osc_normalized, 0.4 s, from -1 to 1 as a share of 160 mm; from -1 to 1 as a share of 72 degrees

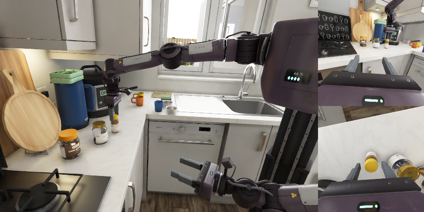R 392 -733 100, 0 0 -100, 76 65 0, 63. L 417 -240 85, 31 -95 0, -95 -31 -1, 69. Camera 801 42 477, -65 -68 -34, -73 68 4

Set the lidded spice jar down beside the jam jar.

[0.000, 0.000, 0.015, 0.000, 0.000, 0.000, -0.15, 0.002, -0.001, -0.001, 0.000, 0.000, 0.000, -0.26]
